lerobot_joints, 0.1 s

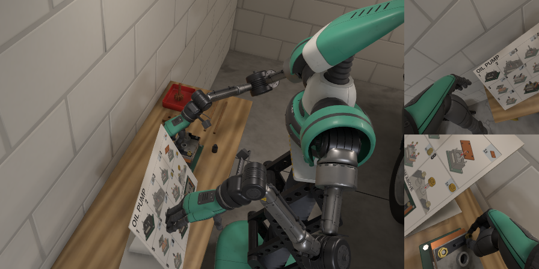R joints 35 29 -49 102 30 -69 24, 488 -48 86, -1 0 -100, 89 46 -1, 0, tips 12 36 123, 17 58 124, 7 45 63, -10 43 56, -22 42 51. L joints 2 57 41 118 66 -101 4, 372 465 342, 0 0 -100, -100 0 0, 96, tips 15 12 123, 21 -106 124, 4 -106 125, -13 -107 122, -28 -104 102. Torso joints 370. Base. Camera 390 1023 1132, 0 -74 -67, -99 -9 11
{"right_j1.pos": 34.8, "right_j2.pos": 29.2, "right_j3.pos": -49.0, "right_j4.pos": 102.5, "right_j5.pos": 30.1, "right_j6.pos": -68.6, "right_j7.pos": 24.1, "right_grip.pos": 0, "right_thumb_x.pos": 12.1, "right_thumb_y.pos": 36.2, "right_thumb_z.pos": 123.1, "right_index_x.pos": 17.1, "right_index_y.pos": 58.1, "right_index_z.pos": 124.3, "right_middle_x.pos": 6.6, "right_middle_y.pos": 44.6, "right_middle_z.pos": 63.3, "right_ring_x.pos": -10.4, "right_ring_y.pos": 42.5, "right_ring_z.pos": 56.4, "right_little_x.pos": -21.8, "right_little_y.pos": 41.7, "right_little_z.pos": 51.4, "left_j1.pos": 1.7, "left_j2.pos": 56.5, "left_j3.pos": 41.0, "left_j4.pos": 117.7, "left_j5.pos": 66.1, "left_j6.pos": -101.2, "left_j7.pos": 3.9, "left_grip.pos": 100, "left_thumb_x.pos": 15.0, "left_thumb_y.pos": 12.0, "left_thumb_z.pos": 123.1, "left_index_x.pos": 21.1, "left_index_y.pos": -105.6, "left_index_z.pos": 124.2, "left_middle_x.pos": 4.0, "left_middle_y.pos": -106.2, "left_middle_z.pos": 125.3, "left_ring_x.pos": -12.6, "left_ring_y.pos": -106.9, "left_ring_z.pos": 121.5, "left_little_x.pos": -28.1, "left_little_y.pos": -104.4, "left_little_z.pos": 102.2, "t1.pos": 370.1, "forward.pos": 0.0, "left.pos": 0.0, "turn_left.pos": 0.0}

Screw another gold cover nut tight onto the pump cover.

{"right_j1.pos": 32.4, "right_j2.pos": 24.8, "right_j3.pos": -48.8, "right_j4.pos": 103.8, "right_j5.pos": 15.6, "right_j6.pos": -76.7, "right_j7.pos": 42.2, "right_grip.pos": 0, "right_thumb_x.pos": 14.1, "right_thumb_y.pos": 39.2, "right_thumb_z.pos": 122.1, "right_index_x.pos": 17.1, "right_index_y.pos": 56.1, "right_index_z.pos": 123.3, "right_middle_x.pos": 6.6, "right_middle_y.pos": 44.5, "right_middle_z.pos": 63.7, "right_ring_x.pos": -10.6, "right_ring_y.pos": 42.8, "right_ring_z.pos": 56.2, "right_little_x.pos": -21.1, "right_little_y.pos": 40.9, "right_little_z.pos": 51.5, "left_j1.pos": 1.7, "left_j2.pos": 56.7, "left_j3.pos": 40.9, "left_j4.pos": 117.6, "left_j5.pos": 66.1, "left_j6.pos": -101.1, "left_j7.pos": 3.9, "left_grip.pos": 100, "left_thumb_x.pos": 15.0, "left_thumb_y.pos": 12.0, "left_thumb_z.pos": 123.1, "left_index_x.pos": 21.1, "left_index_y.pos": -105.6, "left_index_z.pos": 124.2, "left_middle_x.pos": 4.0, "left_middle_y.pos": -106.2, "left_middle_z.pos": 125.3, "left_ring_x.pos": -12.6, "left_ring_y.pos": -106.9, "left_ring_z.pos": 121.5, "left_little_x.pos": -28.2, "left_little_y.pos": -104.4, "left_little_z.pos": 102.2, "t1.pos": 370.0, "forward.pos": 0.0, "left.pos": -0.1, "turn_left.pos": 0.0}
